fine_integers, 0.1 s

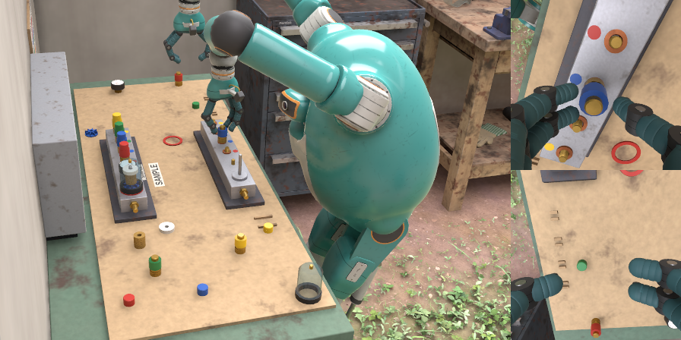R 420 -299 201, 1 0 -100, 98 18 1, 54, tips 0 -36 134, 12 34 134, -12 35 134. L 336 -62 108, 0 0 -100, 86 51 0, 30, tips 0 24 145, 12 -24 147, -12 -23 146. Base. Camera 444 1580 973, -11 -85 -52, -99 10 5
42007,-29943,20131,20137,24048,61,5364,0,-3621,13359,1152,3438,13425,-1152,3470,13432,33641,-6153,10828,-15588,-27271,-6,3006,0,2416,14548,1151,-2351,14707,-1152,-2251,14638,0,0,0

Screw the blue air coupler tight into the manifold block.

42029,-29928,20082,20141,24052,57,5403,0,-3590,13305,1151,3469,13433,-1152,3523,13404,33569,-6073,10343,-10095,-29746,-18,2195,0,1966,14548,1152,-1800,14607,-1152,-1851,14638,2,4,0
